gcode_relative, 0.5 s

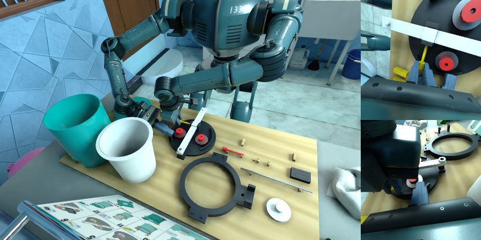R 468 -72 45, -6 86 -50, 100 8 1, 0. L 399 -68 47, -30 -1 -95, 95 1 -30, 12. Base. Camera 874 213 583, -62 -36 -70, -42 90 -9

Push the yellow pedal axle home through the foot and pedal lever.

T1 G91 G1 X0.0 Y0.0 Z0.0 A0.0 B0.0 C0.0 S0.4
T2 G91 G1 X-0.4 Y14.3 Z-0.6 A0.0 B0.0 C0.0 S0.1
